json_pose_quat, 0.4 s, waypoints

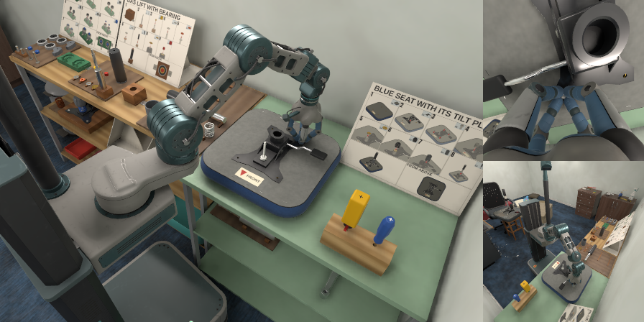R 667 -160 85, -1 -1 -100, 81 58 -1, 7, tips 0 -12 157, 12 0 157, 0 14 157, -15 0 157. Base. Camera -169 -617 921, 52 46 -72, 68 -73 2
{"arm": {"position": [0.667, -0.160, 0.085], "rotation": [0.002, -0.458, -0.889, 0.004], "gripper": 0.007, "thumb": [0.000, -0.012, 0.157], "index": [0.012, 0.000, 0.157], "middle": [0.000, 0.014, 0.157], "ring": [-0.015, 0.000, 0.157]}, "base": [0.000, 0.000, 0.000]}

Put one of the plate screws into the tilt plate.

{"arm": {"gripper": 0.015, "thumb": [0.000, -0.016, 0.158], "index": [0.017, 0.000, 0.157], "middle": [0.000, 0.018, 0.158], "ring": [-0.019, 0.000, 0.157]}}
